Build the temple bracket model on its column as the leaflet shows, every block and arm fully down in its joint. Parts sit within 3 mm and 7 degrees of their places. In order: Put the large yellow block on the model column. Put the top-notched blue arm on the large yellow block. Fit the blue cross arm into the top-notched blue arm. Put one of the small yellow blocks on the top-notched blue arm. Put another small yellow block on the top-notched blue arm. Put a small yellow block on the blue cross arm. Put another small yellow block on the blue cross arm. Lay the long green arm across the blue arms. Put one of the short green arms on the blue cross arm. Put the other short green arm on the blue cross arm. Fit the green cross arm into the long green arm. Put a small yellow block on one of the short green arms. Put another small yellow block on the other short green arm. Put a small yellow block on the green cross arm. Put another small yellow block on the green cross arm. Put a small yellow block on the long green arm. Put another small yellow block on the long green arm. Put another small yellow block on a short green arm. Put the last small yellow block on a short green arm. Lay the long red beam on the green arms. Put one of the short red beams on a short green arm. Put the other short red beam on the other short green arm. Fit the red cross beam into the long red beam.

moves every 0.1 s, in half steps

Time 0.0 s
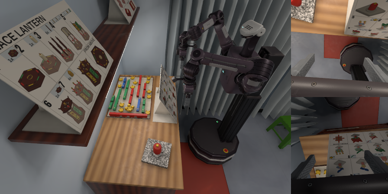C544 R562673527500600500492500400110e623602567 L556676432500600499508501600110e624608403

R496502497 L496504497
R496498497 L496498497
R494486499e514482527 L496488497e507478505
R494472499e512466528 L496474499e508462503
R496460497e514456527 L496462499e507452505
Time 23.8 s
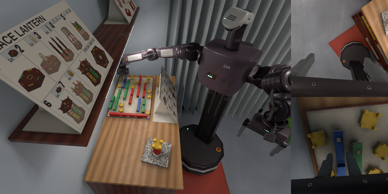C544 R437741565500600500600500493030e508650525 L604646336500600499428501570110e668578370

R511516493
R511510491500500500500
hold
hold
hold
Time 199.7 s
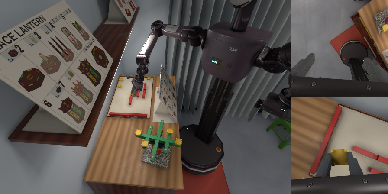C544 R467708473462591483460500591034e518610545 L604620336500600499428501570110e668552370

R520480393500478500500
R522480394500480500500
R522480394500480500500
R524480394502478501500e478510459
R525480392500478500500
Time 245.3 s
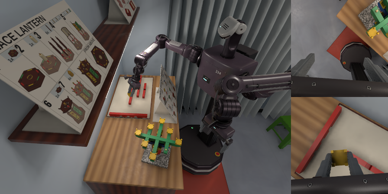C544 R460714483464591478447500585034e524639555 L568659347500600499450501586110e640591363

B500500518
B500500536
B500500550
B500500558
B500500558
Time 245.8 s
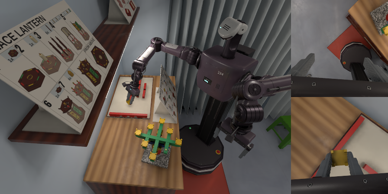C544 R460714458468591473435500576034e513639539 L587659340500600499438501578110e656591365

B500500551
B500500538
B500500520
hold
hold
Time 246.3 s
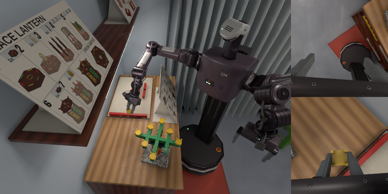C544 R463714438471591469427500568034e506639525 L603659336500600499429501570110e668591370

hold
hold
hold
hold
hold
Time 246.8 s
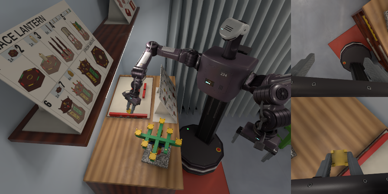C544 R463714438471591469427500568034e506639525 L603659336500600499429501570110e668591369

hold
R506490489500498500500 L501504496
R513476479500496500500
R527466462500494500500
R537460442500490500500
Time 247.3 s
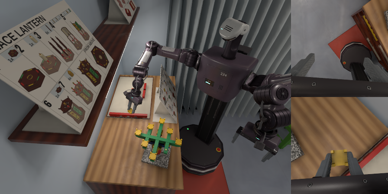C544 R467708433472591468424500565034e506638523 L603659336500600499429501570110e668591369

R547458431502488501500
R551456424500486500500
R552456422501486498500
R554458423501486498500e499470468
R557468419500486500500
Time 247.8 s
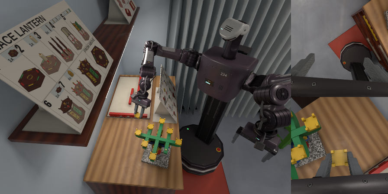C544 R482695412477591465416500554034e503630507 L603659336500600499429501570110e668591369

R558478415500486500500
R559488414500486500500
R559492414500486500500
R559494414500486500500
R560496414498486499500e511486451
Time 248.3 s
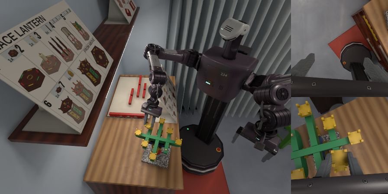C544 R499692389482591462409500542034e505626486 L603659336500600499429501570110e668591369

R560496414498486499500e515484452
R559496414500486500500
R559498414500486500500
R558502415498486499500
R551508426498488499500
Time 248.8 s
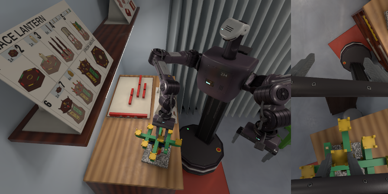C544 R516691367488591459405501530034e512624465 L603659336500600499429501570110e668591370

R540516439500492500500
R528524458500496500500
R516528476
R504524487
R500520494
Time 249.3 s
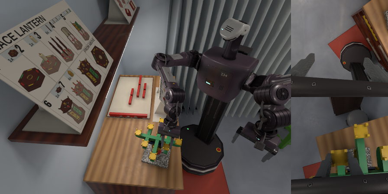C544 R521696359489591459404501527034e517627456 L603659336500600499429501570110e668591370

R499516496
R500512494
hold
R499504496
hold
hold
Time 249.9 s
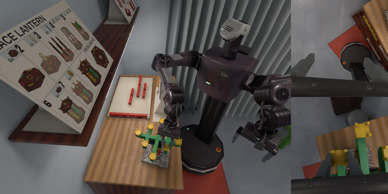C544 R521698359489591459404501527034e517628456 L603659336500600499429501570110e668591370

R499510496
R497516495501498503500
R498518493
R500514494
R501512496
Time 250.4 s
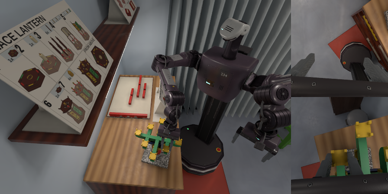C544 R521700359488591459404499527034e517629455 L603659336500600499429501570110e668591370

R499510496
R499508496
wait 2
R499504496500500500516
hold
R499502496
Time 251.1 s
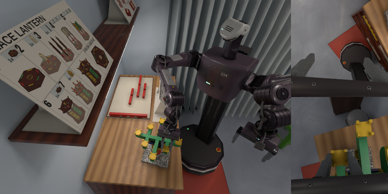C544 R521701359488590459404499527034e517630455 L603659336500600499429501570110e668591370

hold
hold
hold
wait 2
R499488496
R497472495
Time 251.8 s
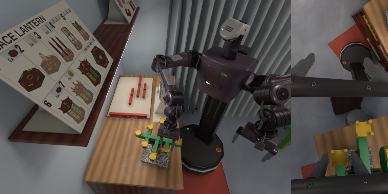C544 R521700359488590459404499527050e517629455 L603659336500600499429501570110e668591370

R489466501 L499502496
R476468509500500500496
R449480524500498500500
R424494541502496501494e461486576
R416502555e458490587
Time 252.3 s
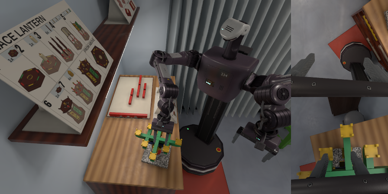C544 R510692365488590459403499525044e513625463 L603659336500600499429501570110e668591370

R423502564501498498500e459494596
R433504573501496498500e463498606
R443502583500496500497e467504613
R452502588
R457504591502496501500
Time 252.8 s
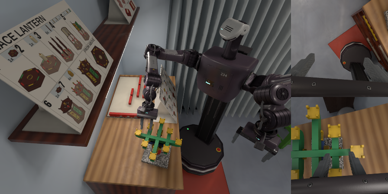C544 R493692388490590458403500523041e505626486 L603659336500600499429501570110e668591370

R460508592
R464512594503498499500
R468516595503498499500
R473520594500496500497
R478526596500496500500
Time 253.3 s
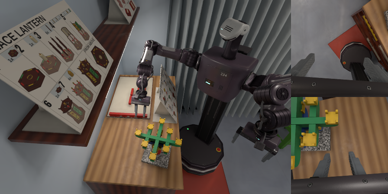C544 R483695415491590458402499519041e504631513 L603659336500600499429501570110e668591369

R482530597
R485530596503498499496
R485530596503496499500
R485532596500496500500
R485534596
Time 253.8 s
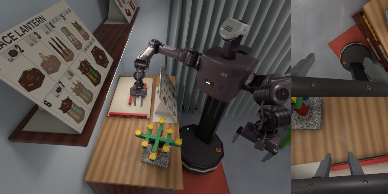C544 R479703444493590458401500516036e512641537 L603659336500600499429501570110e668591369

R486532596502498501500
R489530595503496499500
R491532596503496499497
R491532596e567544561
R495532597500498500500e568538557
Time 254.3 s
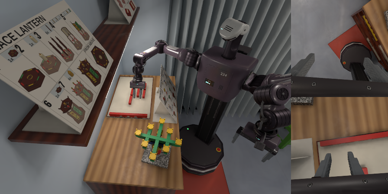C544 R476711472494591458401500514035e526651554 L603659336500600499429501570110e668591369

R497532596500496500500e566522550
R496532599e563502545
R497530597502498501500e561484540
R497530597502496501500e552474533
R497530597e546476527
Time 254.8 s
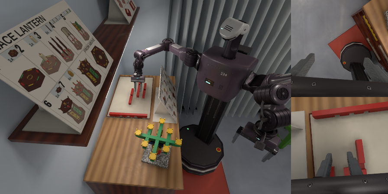C544 R475719500495591458401499510033e541650564 L603659336500600499429501570110e668591369

R497530597501498498500
R497532596501496498497e527476515
R499532596
R498528594502498501500
R499528584502498501500
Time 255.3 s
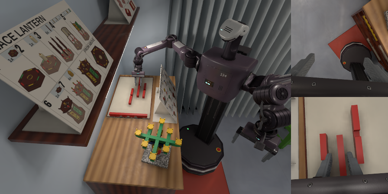C544 R474727528497591458400500508033e548644568 L603659336500600499429501570110e667592370

R501530571
R499526550500498500500
R501522532
R501518517
R500516508
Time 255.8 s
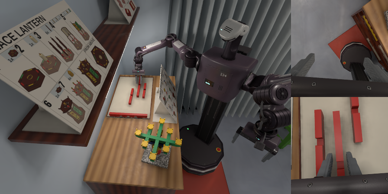C544 R474733542497591458400500506030e547643567 L603659336500600499429501570110e667592370

R502514501
R503510497
hold
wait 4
R504500495
hold
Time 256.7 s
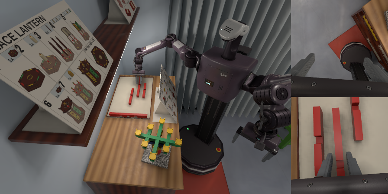C544 R474735543497591458400500506030e547643567 L603659336500600499429501570110e667592370

hold
hold
R501510496 L497504497
R501520496
R502526494 L497504497
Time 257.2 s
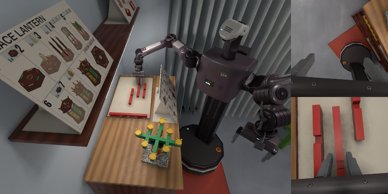C544 R474738543497591458400500506030e546643567 L603659336500600499429501570110e667592370

R501528496
R503526497
R501524496502500501470
R501518496
R501512496
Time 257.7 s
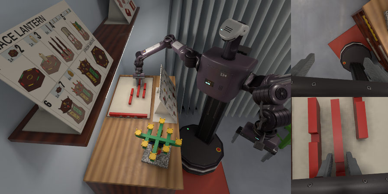C544 R474744543497591458400500506028e544645566 L603659336500600499429501570110e667592370

hold
hold
hold
hold
R501484496
R501464496
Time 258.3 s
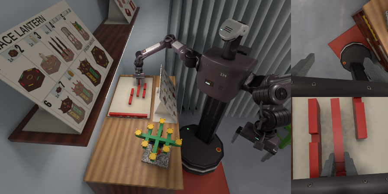C544 R474741543497591458400500506020e545644566 L602659336500600499429501570110e667592370

R502440494e510490503
R501424484e513490506
R502432448500502500500
R502450413
R501460398501502498500
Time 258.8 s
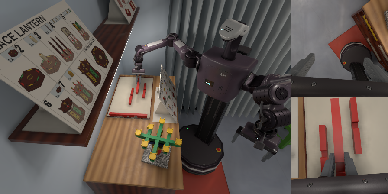C544 R474724530496591459400499508020e549642568 L603659336500600499429501570110e667592370

R499464395499504497500
R499466395498504499500e486512498
R501466396e481514494
R501466396500502500500e474508490
R501466396500504500500e471508487
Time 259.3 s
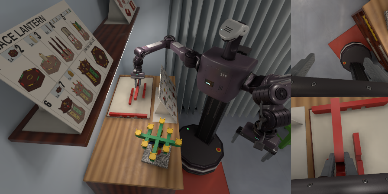C544 R474714502495591459401500511020e542645565 L603659336500600499429501570110e667592370

R502464394500504500500
R504464394
R505466397500502500500
R507466397500504500500
R510466396
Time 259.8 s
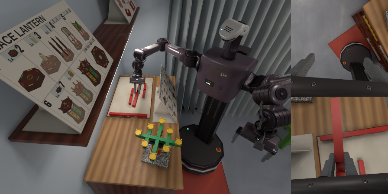C544 R476704473493591459401500515020e528646556 L602659336500600499429501570110e667592370

R511464397500502500500
R511464397500504500500
R513466397500504500500
R516470396500504500500
R516472394
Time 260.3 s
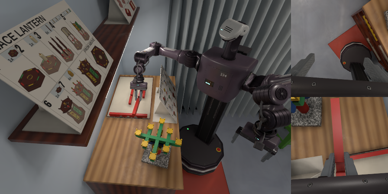C544 R480694445492591459402500518020e512646538 L602659336500600499429501570110e668592370

R518476395500502500500e470486440
R523482394500504500500e476470442
R527486393500504500500e481462446
R531490394e487458441
R532494397500504500500e493454441
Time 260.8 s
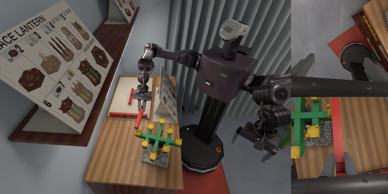C544 R487690416491591460402500521020e503638514 L602659336500600499429501570110e668592370

R534496398e498458441
R538496399497502501500e500470439
R542496400497504501500
R548496402500504500500
R553496405
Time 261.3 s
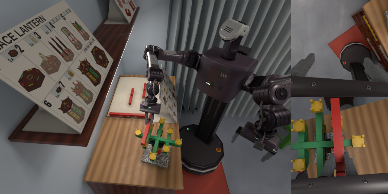C544 R499688389490591460403500524020e504629488 L602659336500600499429501570110e668592370

R550498415500502500500
R542502427500504500500
R532506445
R523510461
R512512474
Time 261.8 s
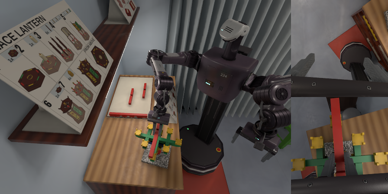C544 R509689374489591460403500526020e509628471 L602659336500600499429501570110e668592370

R507514485
R503512490
R502510494
hold
R499504496
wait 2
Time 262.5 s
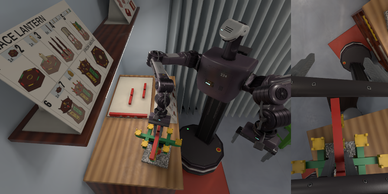C544 R510691373489591460403500526020e509630469 L602659336500600499429501570110e668592370

hold
hold
R499504497
R497504497
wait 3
R501508496500502500500
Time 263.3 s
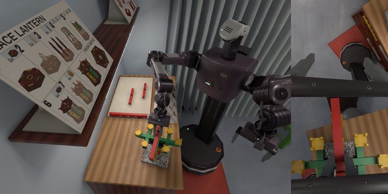C544 R509691373489591460404500526020e509630469 L602659336500600499429501570110e668592370

R501514496
R499516496
R499514496
R499514496
R499514496
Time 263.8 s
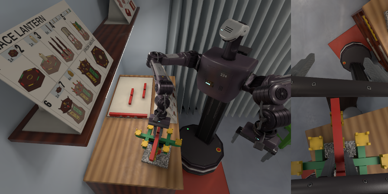C544 R509695373489591460404500527020e509631469 L602659336500600499429501570110e668592370

R499512496
R499508496
R499506496
hold
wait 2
R499504497500498500517
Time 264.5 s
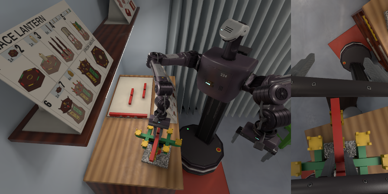C544 R509696373489591460404500527020e508632469 L602659336500600499429501570110e668592370

hold
hold
hold
hold
hold
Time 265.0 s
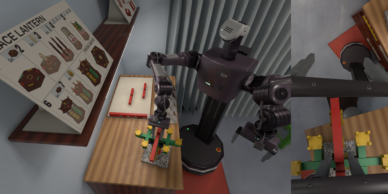C544 R509696373489591460403500526037e508632470 L602659336500600499429501570110e668592370

hold
hold
R499486496
R499472497
R491468510
R481474528500498500500e483482560
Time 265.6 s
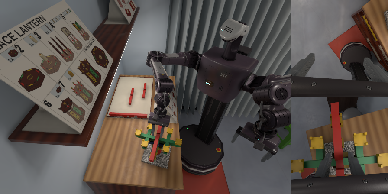C544 R509691374489591459403500526037e508630471 L603659336500600499429501570110e668592370

R468490555e474492588
R455506578501496498497e471504612
R449514589501496498500e475514620
R451516589500496500500
R452520588502496501500
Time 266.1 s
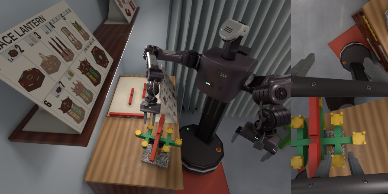C544 R497691396490590458403500523037e503631494 L602659336500600499429501570110e668592370

R453524588502496501500
R456530587500496500500
R457534589501496498500
R457538589503496499500
R460540588502496501500
